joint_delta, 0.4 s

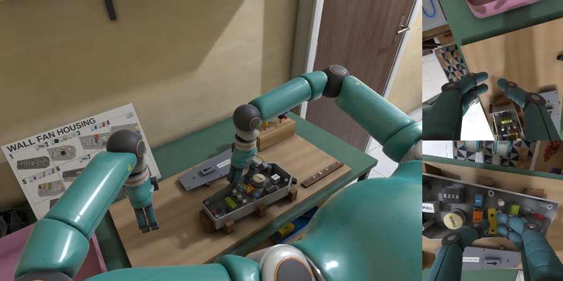R joints 127 40 -81 104 104 -82 -9, 420 40 115, -1 6 -100, -16 98 6, 8, tips 0 -13 144, 12 12 146, -12 12 146. L joints 147 102 -107 119 -69 90 26, 415 337 174, 0 0 -100, 95 -30 0, 16, tips 0 17 146, 12 -16 147, -12 -15 146. Torso joints 381. Base. Camera -51 397 736, 70 -38 -60, -53 -85 -7

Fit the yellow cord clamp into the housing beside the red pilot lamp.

R528367476386494529602492t500512495i500490496m500490496 L503501502500502503501501t500500500i500500500m500499500 T498 B500500500
